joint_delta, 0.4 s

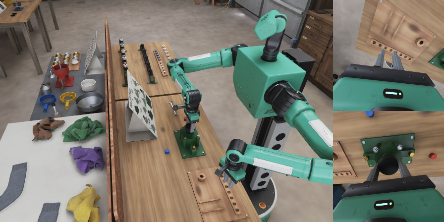R joints 75 18 -85 112 77 -95 89, 451 18 134, 0 0 -100, 7 -100 0, 54. L joints 112 88 -120 127 -94 83 -125, 402 432 157, 0 0 -100, 27 -96 0, 24. Torso joints 692. Base. Camera 818 1016 1083, -17 -76 -62, -98 22 1

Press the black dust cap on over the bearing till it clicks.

R494501496501496502501490 L500500500500500500501500
